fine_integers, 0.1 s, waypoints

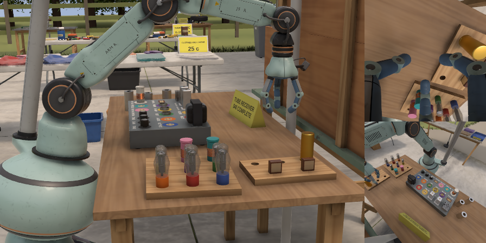R 498 -309 150, -1 1 -100, -54 -84 -1, 51, tips 0 -34 146, 29 17 146, -29 17 147. Base. Camera -422 -1279 459, 50 83 -26, 85 -52 -2
49803,-30898,15012,-30043,8878,187,5142,0,-3390,14640,2896,1666,14647,-2933,1684,14686,0,0,0

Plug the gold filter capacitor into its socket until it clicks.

50136,-40340,13954,-30137,8615,156,5133,0,-3475,14695,2871,1642,14639,-2907,1659,14678,4,19,0
